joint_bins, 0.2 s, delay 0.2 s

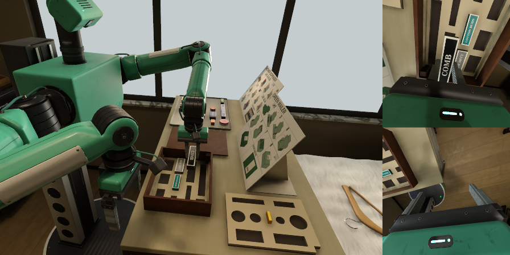R joints 101 82 -84 129 -78 102 -132, 404 -390 1034, 1 0 -100, 0 -100 0, 110. L joints 104 17 -108 107 -81 73 2, 496 -6 919, 1 1 -100, -100 -10 -1, 28. Torso joints 585. Base. Camera 608 -749 1469, -14 86 -49, 98 19 4

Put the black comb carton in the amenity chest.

128 128 128 128 128 128 128 255 119 128 123 127 120 121 129 52 128 128 128 128
